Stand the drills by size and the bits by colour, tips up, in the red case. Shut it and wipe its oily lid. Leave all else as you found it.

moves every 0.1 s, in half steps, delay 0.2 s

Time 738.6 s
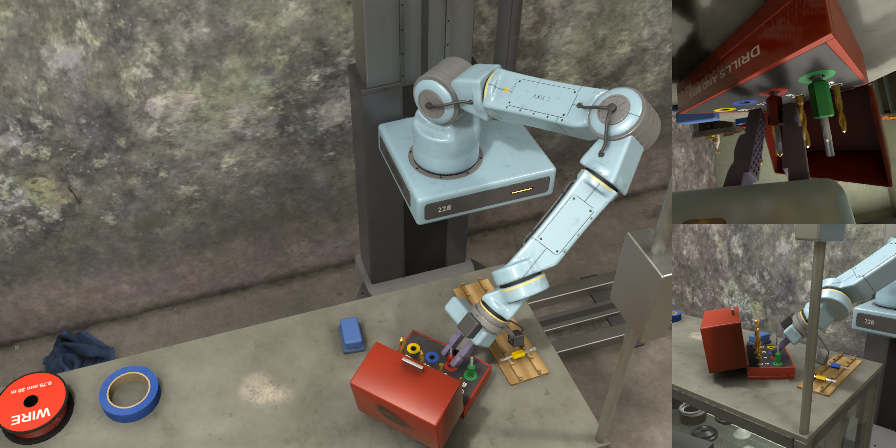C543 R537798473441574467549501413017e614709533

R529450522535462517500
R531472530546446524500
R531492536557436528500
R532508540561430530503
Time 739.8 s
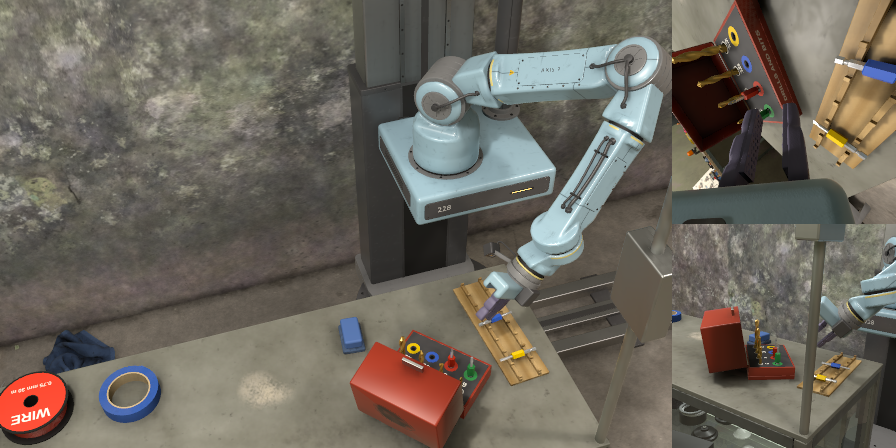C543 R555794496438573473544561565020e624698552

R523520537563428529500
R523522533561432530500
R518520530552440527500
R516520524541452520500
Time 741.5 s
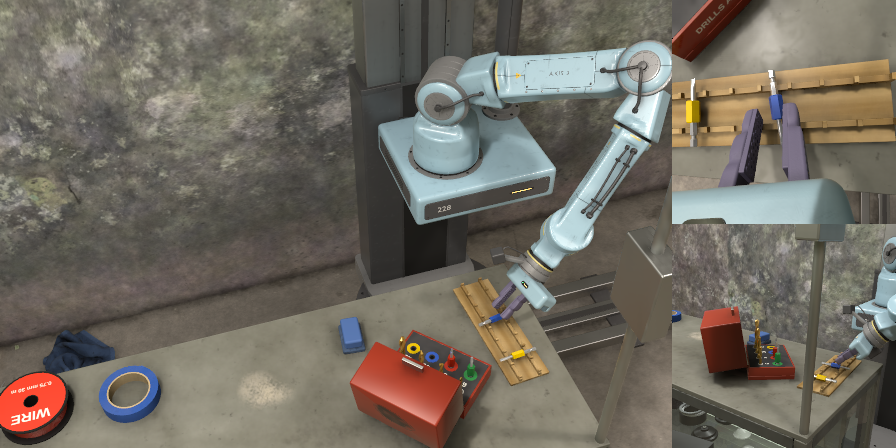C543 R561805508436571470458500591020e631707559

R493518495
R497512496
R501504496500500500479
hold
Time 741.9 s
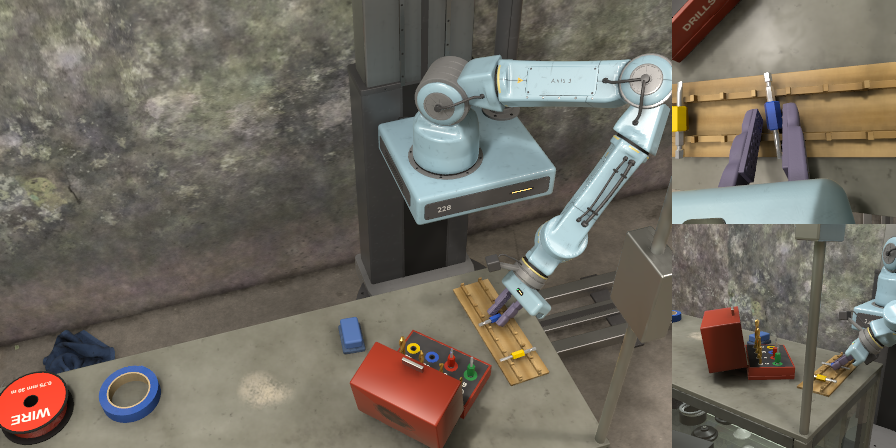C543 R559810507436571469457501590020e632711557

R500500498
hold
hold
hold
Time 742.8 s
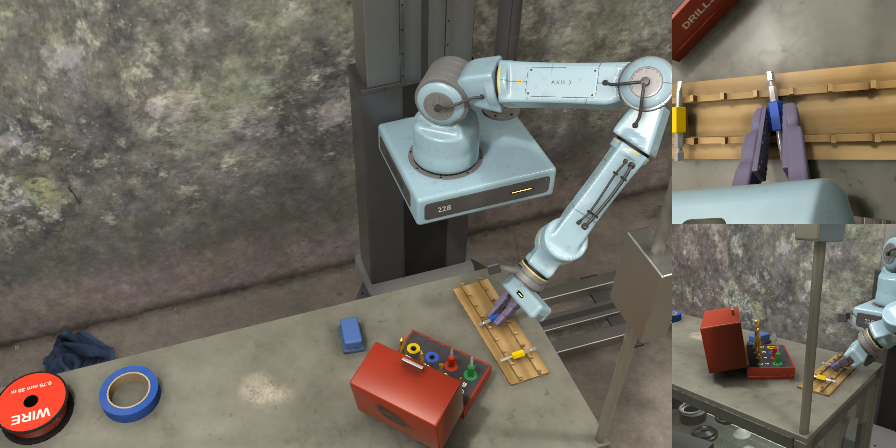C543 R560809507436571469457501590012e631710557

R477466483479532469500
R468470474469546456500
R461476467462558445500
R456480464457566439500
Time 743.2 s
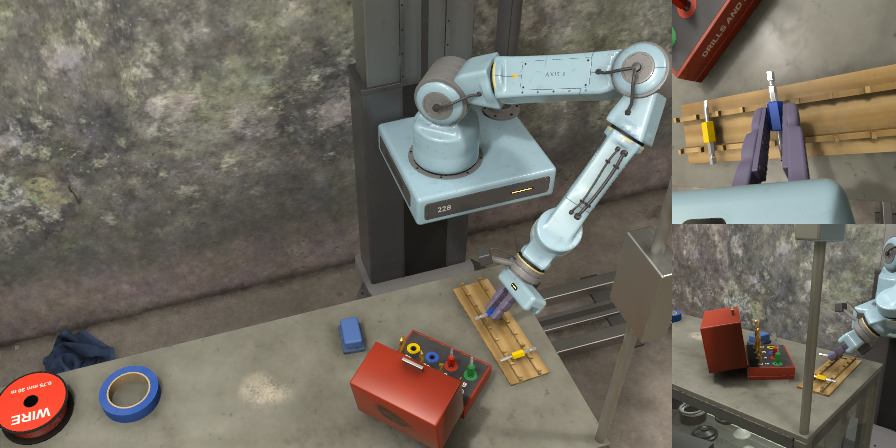C543 R556802504444578471475517595012e620695549

R456484462457566438500
R458486464459562439500
R460486461459560439500e361450449
R460486461459560441500e365462459
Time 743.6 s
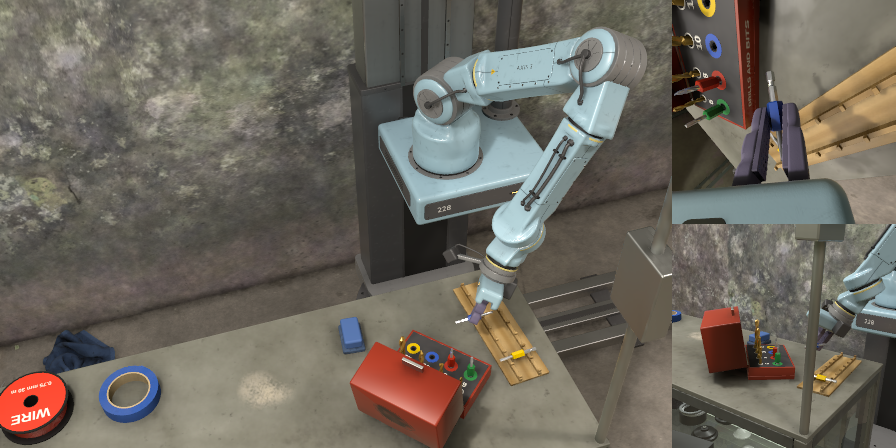C543 R547798496467588466535544582012e591679534

R460488463462560443500
R458488464460560443500
R460490463460556445500
R463494465462554447500
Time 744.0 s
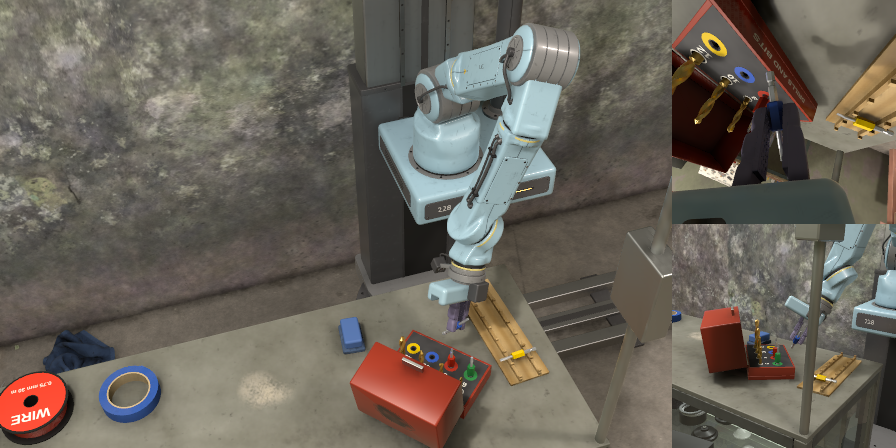C543 R538795487487585449584536540012e562673526

R465498469469548454500
R475502479479534467500
R486506488487518482500
R493506495493508493500
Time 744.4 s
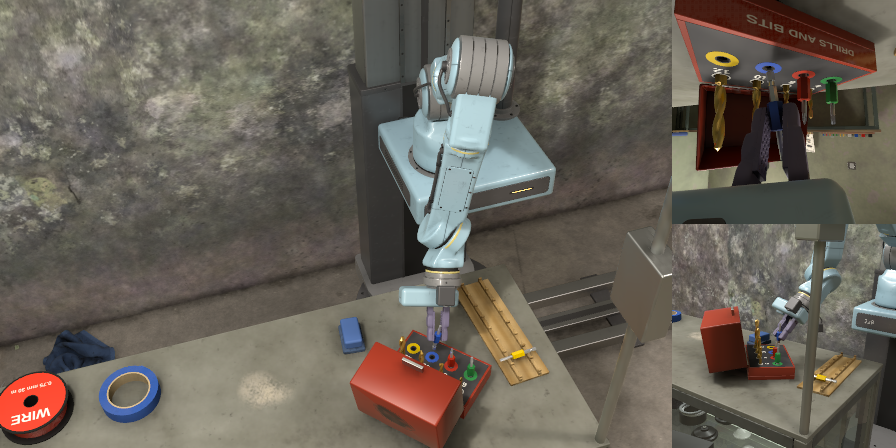C543 R530793480494573432600506497012e542676522

R498506498
hold
hold
hold
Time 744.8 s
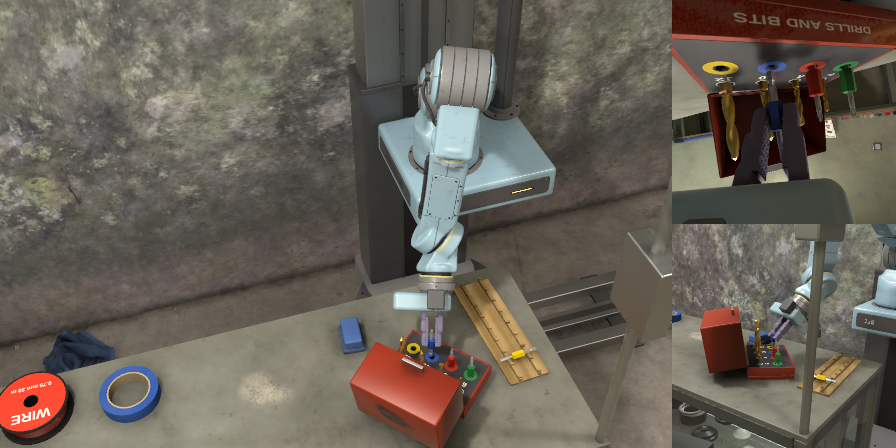C543 R529795479494570429600500491012e541678520

R502500500
R504500499
R504502499498500498500
R502506500
R500510500
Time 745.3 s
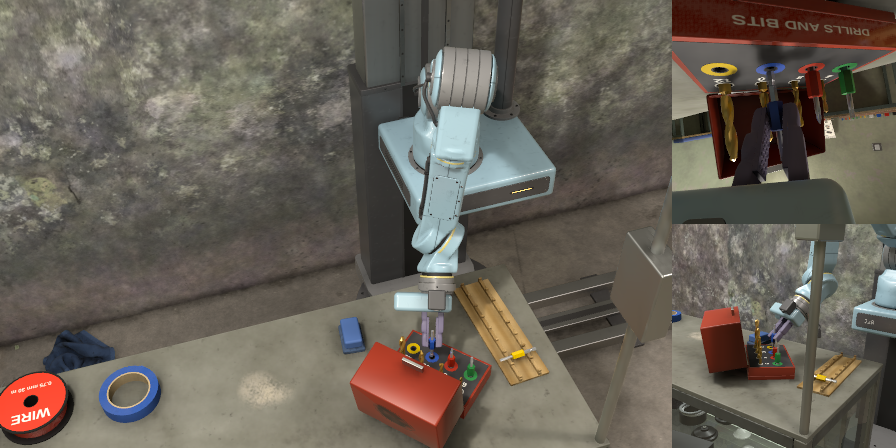C543 R530795479494570429600500492012e541678520

R500512500
R500512500
R500512500
R500510500
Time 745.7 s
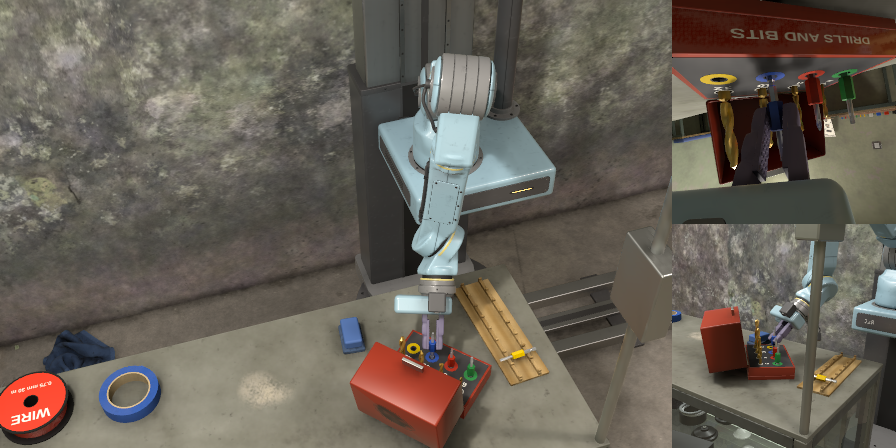C543 R530797478494570429600500491012e540680518

R500510500
R500512500
R500512500
R500510500
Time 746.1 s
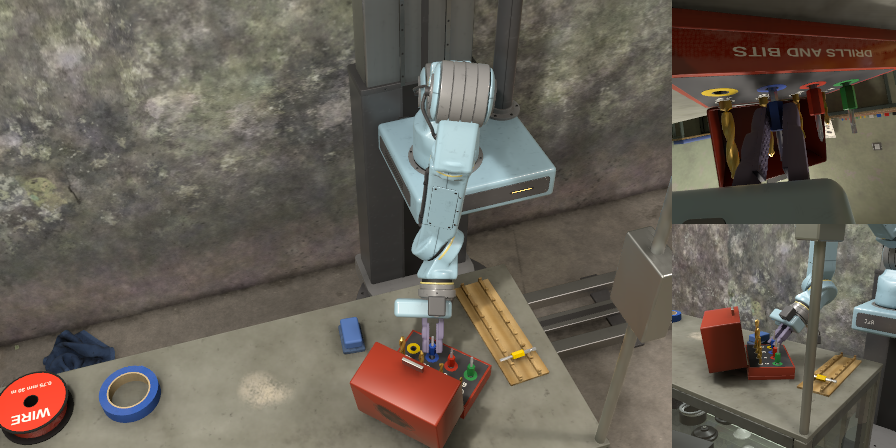C543 R530800478494570429600500491012e540683517

hold
hold
R500500500500500500510
R500500500500500500505
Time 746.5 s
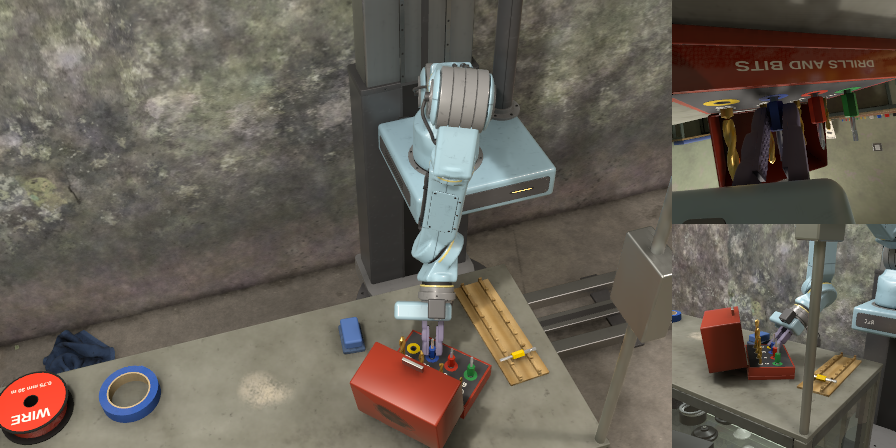C543 R530801478494570429600500491012e540684516

hold
hold
hold
R503492506
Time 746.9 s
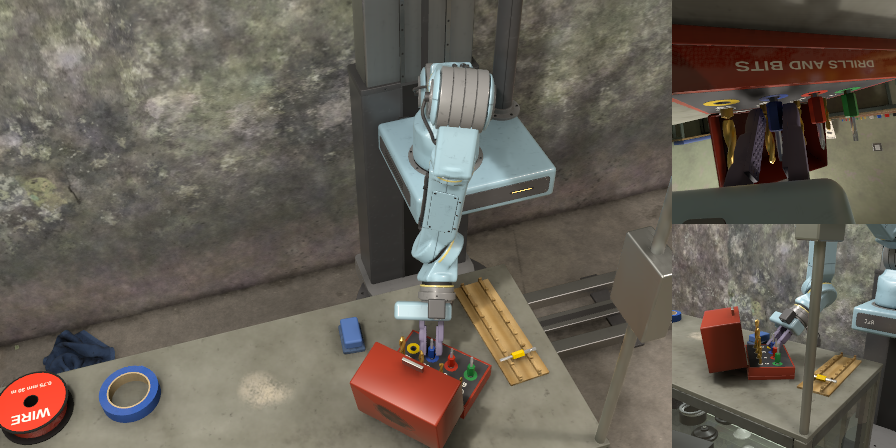C543 R530801478494570429600500491017e540684516

R504482512
R509468523504502497500
R517454532511508492500
R529456530520516483500
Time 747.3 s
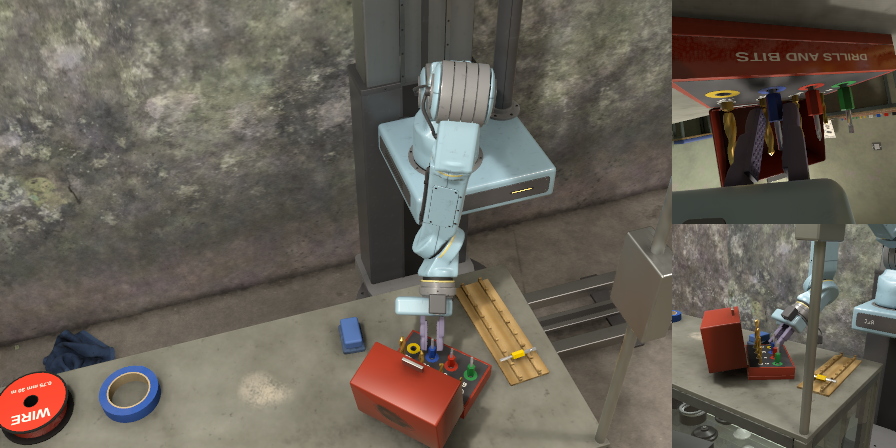C543 R531797481494571429600499491017e541679519

R539470521529524476500
R544486510538530470500
R547500501542532468500
R546508497544534465503
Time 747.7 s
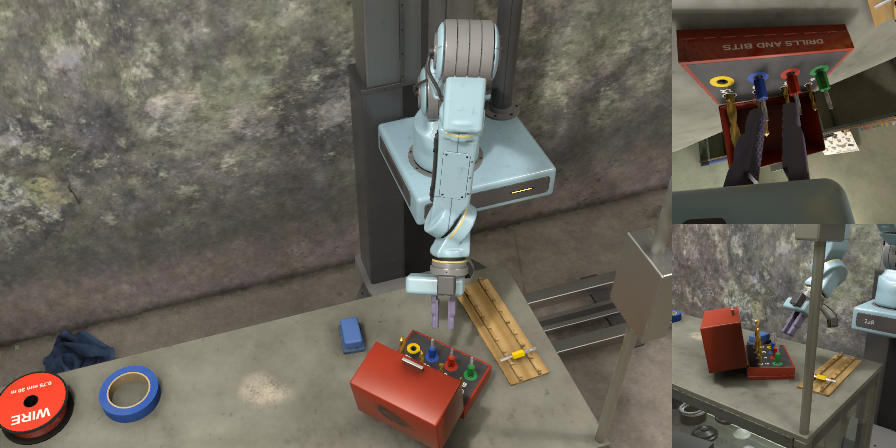C543 R539790486497584446595486473017e543667529

R549516493545536463500
R551520489549538461500
R553524488551540460500
R557524488553542458500
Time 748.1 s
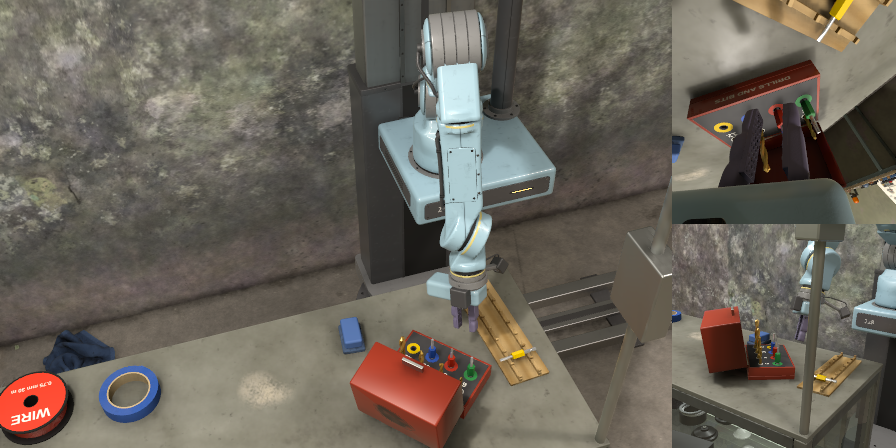C543 R549793485511597477578477442020e535668528

R557526488552542456500
R555526488550542456500
R549528489545538461500
R543528490540532468500
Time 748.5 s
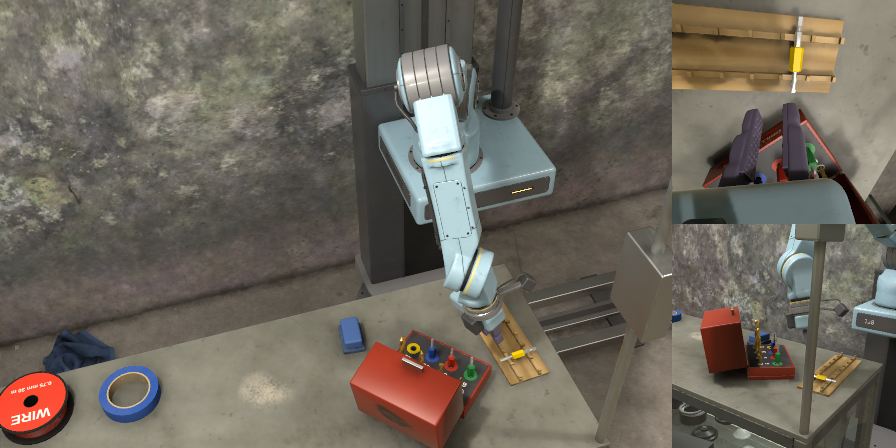C543 R562798483539592507549486414020e526681520

R531524492529524476500
R520516495516514486500
R508510499507506493500
hold
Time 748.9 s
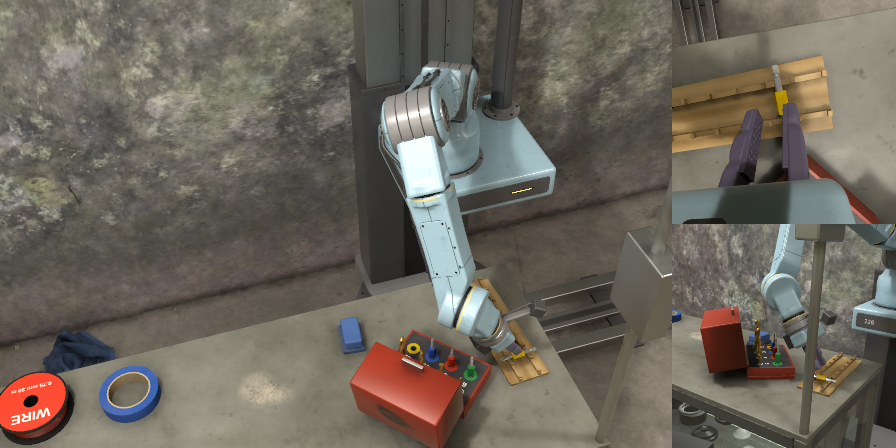C543 R569802481557580518531499405020e521693514

R498502500
hold
hold
R502502498500498500500
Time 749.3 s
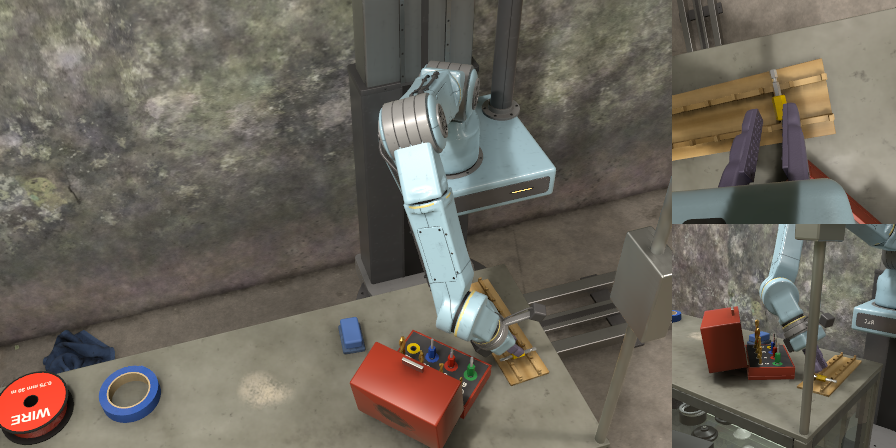C543 R569803481558579518530500405020e520694513

R504506497500494500500
R506510497
R506512499
R508516501
R508520503500498500500
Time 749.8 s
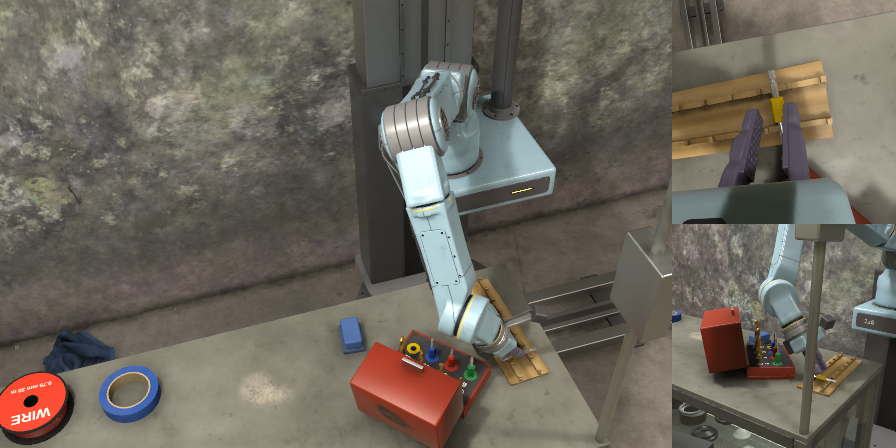C543 R570804481557579520532500405020e521696512

R508518503
R506514501
R503508504
R501504506500500500479
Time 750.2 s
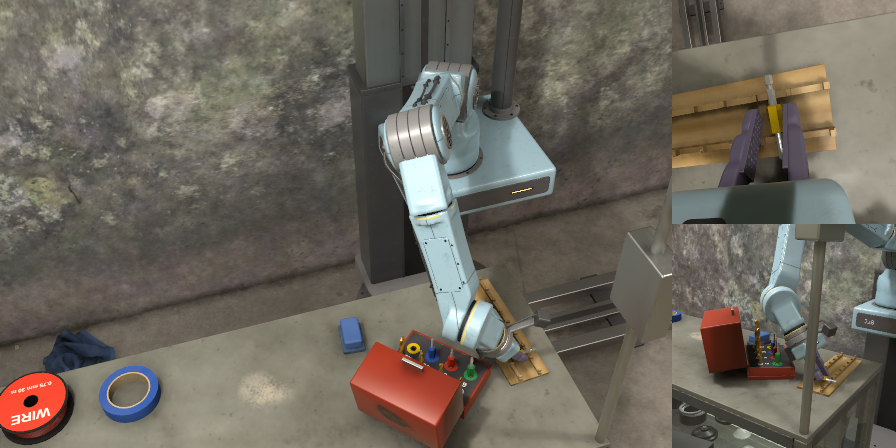C543 R572808481557579520533500406020e522699511

hold
hold
hold
hold
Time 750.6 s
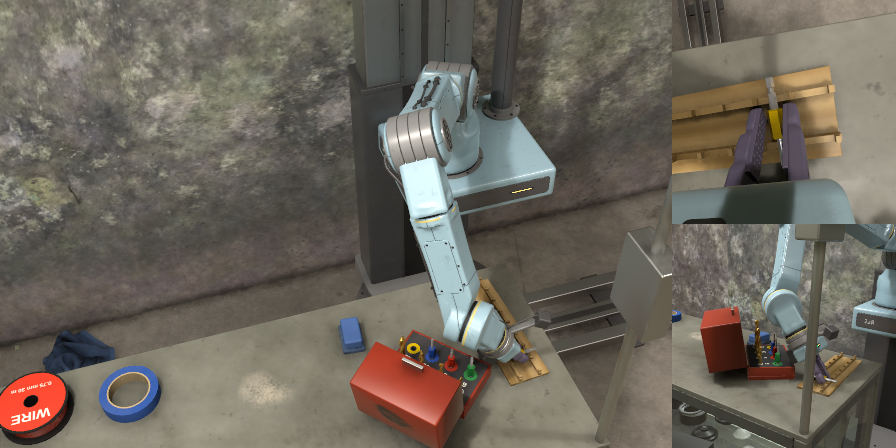C543 R572809482557579520533500406013e522700511

hold
hold
R500494500
R498486500
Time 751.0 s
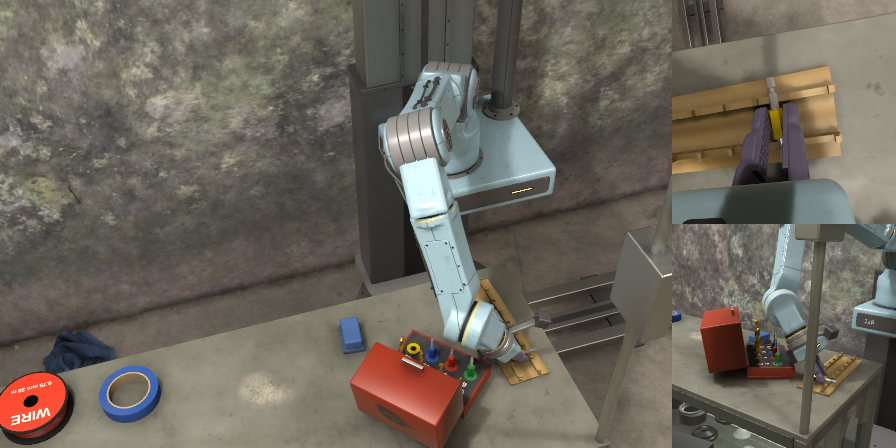C543 R572809482557579520533500406012e522700511

R492474501494496503500
R484466502489492510500
R470464504478484517500
R458468506467478525500
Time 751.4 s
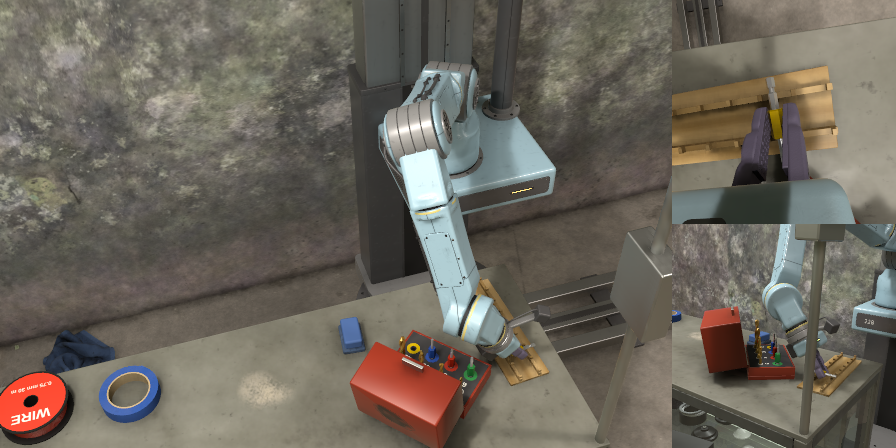C543 R570804482554582519536497407012e523694513

R445474510458472532500
R439480511455468537500
R435482509453466539500
R435486509451466539500
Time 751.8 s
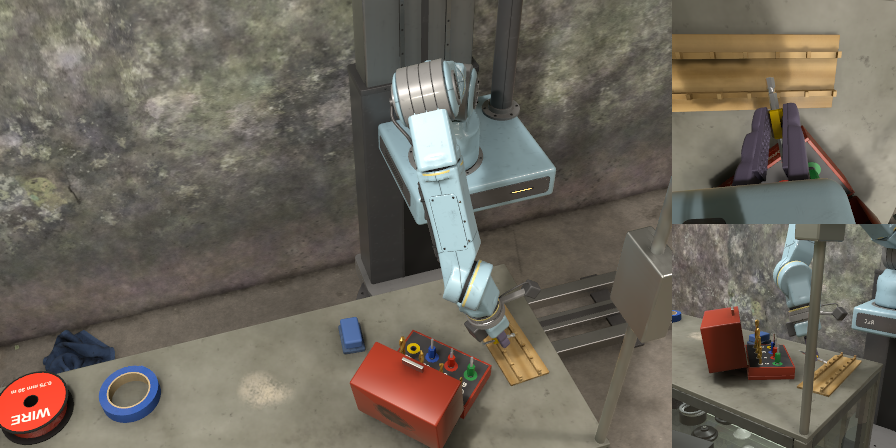C543 R559798484532595501557481420012e527679521

R435488511451468539500
R437488511451468537500
R439488509452468535500
R443490508456470535500
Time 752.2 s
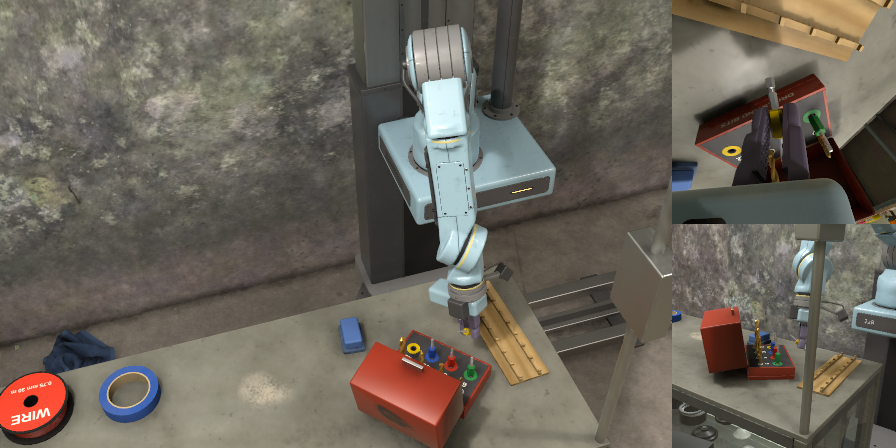C543 R544795486508595469581476446012e533670527

R445492508458472534500
R446494506460474532500
R448496501462474530500
R449500493462474530500e481546464
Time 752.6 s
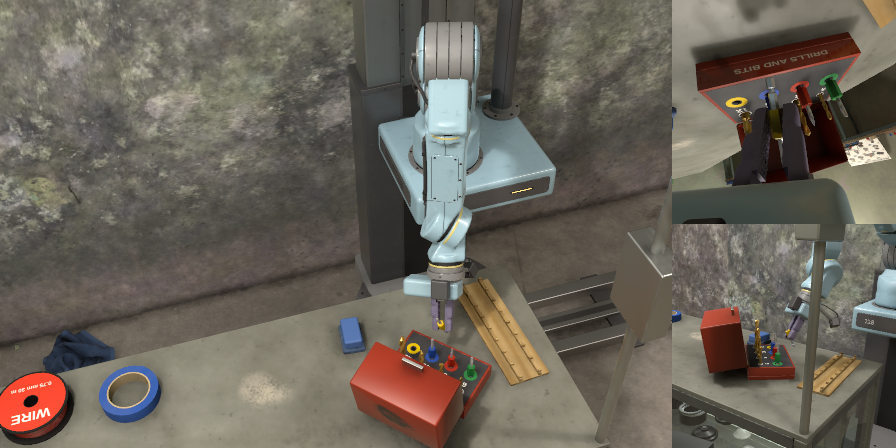C543 R532793488496581441595485472012e535671526

R454504486463476525500e474554461
R467508482474484518500e475548469
R482508484484490512500
R492506487
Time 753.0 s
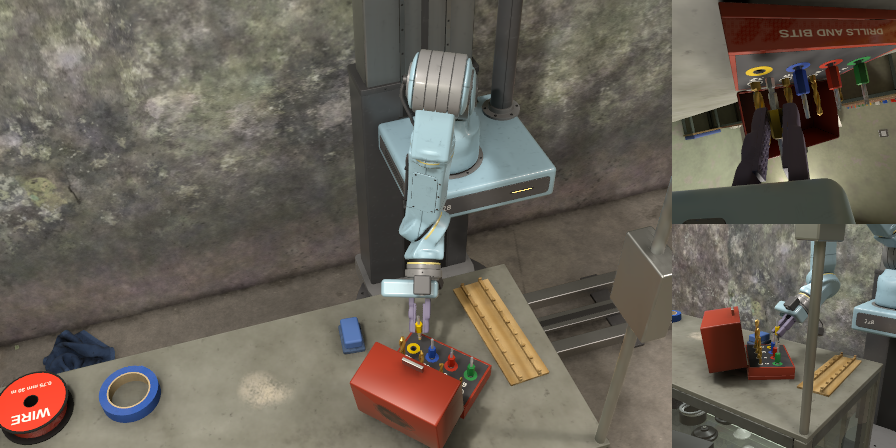C543 R522794485494563423600498490012e530681519

R497504492
hold
hold
R500502500
